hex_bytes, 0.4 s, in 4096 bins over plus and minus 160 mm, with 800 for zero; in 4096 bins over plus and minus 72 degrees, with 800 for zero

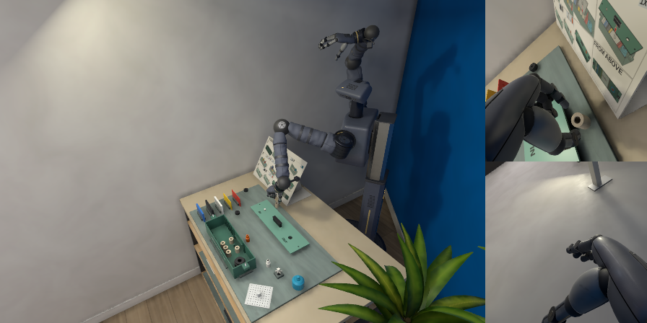R 425 393 1632, -62 73 28, -78 -60 -16, 96, tips 15 -12 123, 21 106 124, 4 106 125, -13 107 122, -28 104 102. L 93 1148 1359, 0 100 0, 46 0 -89, 23, tips 15 -20 124, 15 -73 125, 6 -43 74, -10 -40 66, -22 -39 60. Base. Camera 1219, -5 53 84, 100 10 0

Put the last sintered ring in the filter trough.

8008008008008008000008008008008008008008008008008008008008008008008007F289E80E7FF7F3C41800800800800800800800800800800800800800800800800800800
